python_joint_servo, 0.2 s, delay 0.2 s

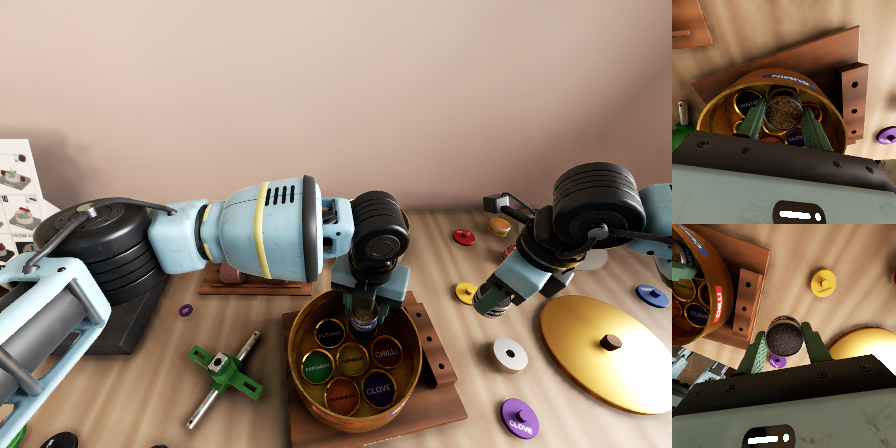R joints 116 62 -99 125 -93 78 -158, 418 -252 152, 10 10 -99, 66 -75 -1, 48. L joints 100 5 -91 91 80 -89 67, 426 -52 91, 0 0 -100, -32 -95 0, 48. Torso joints 455. Base. Head 0 44. Camera 167 0 554, 72 0 -69, 0 -100 0
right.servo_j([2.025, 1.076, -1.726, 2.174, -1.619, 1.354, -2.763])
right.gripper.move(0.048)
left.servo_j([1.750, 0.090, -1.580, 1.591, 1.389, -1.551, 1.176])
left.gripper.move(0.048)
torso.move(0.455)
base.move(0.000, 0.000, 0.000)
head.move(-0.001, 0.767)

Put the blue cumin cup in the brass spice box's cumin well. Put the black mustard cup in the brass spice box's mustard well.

right.gripper.move(0.038)
left.servo_j([1.703, 0.086, -1.635, 1.562, 1.341, -1.488, 1.165])
left.gripper.move(0.038)
head.move(0.000, 0.767)
